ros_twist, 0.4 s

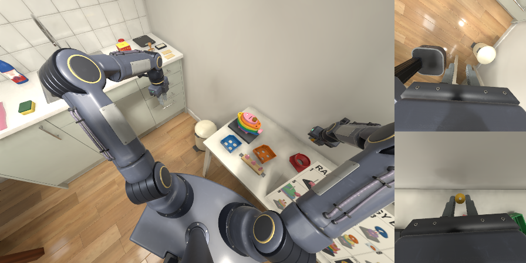R 604 -450 108, 44 -19 -88, -39 -92 0, 24. L 469 400 220, 0 0 -100, 100 0 0, 29. Base. Camera 38 26 749, 49 20 -85, 37 -93 0

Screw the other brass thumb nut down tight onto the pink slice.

right_twist: {linear: {x: 0.006, y: 0.161, z: 0.144}, angular: {x: -0.01, y: 0.00, z: 1.09}}
right_gripper: {position: 0.000}
left_twist: {linear: {x: -0.001, y: 0.001, z: 0.000}, angular: {x: 0.00, y: 0.00, z: 0.00}}
left_gripper: {position: 0.029}
cmd_vel: {linear: {x: 0.000, y: 0.000}, angular: {z: 0.000}}
